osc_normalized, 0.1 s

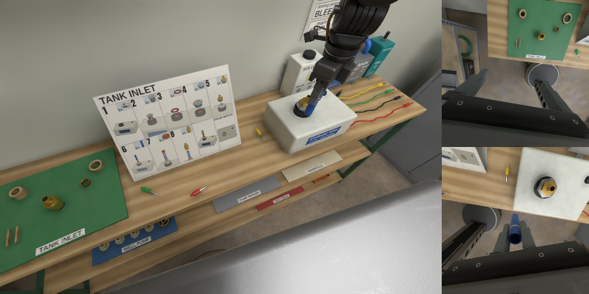R 447 -400 273, -1 1 -100, 48 -88 -1, 21. L 354 535 381, 0 0 -100, 0 -100 0, 110. Base. Camera 119 -22 642, 55 -17 -82, -30 -95 0

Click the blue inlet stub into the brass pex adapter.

[0.113, -0.098, 0.032, 0.000, 0.000, 0.000, 0.80, 0.000, 0.000, 0.000, 0.000, 0.000, 0.000, -1.00, 0.000, 0.000, 0.000]
